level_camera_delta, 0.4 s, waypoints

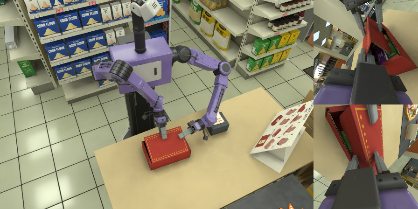R 21 1257 809, 17 80 -57, 23 -60 -77, 50. L 123 1262 803, -86 13 -49, -11 90 42, 8. Base. Camera 2181, -1 77 64, 100 1 0

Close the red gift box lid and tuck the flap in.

R501503501498501499501 L517505507514500506514 B500500500
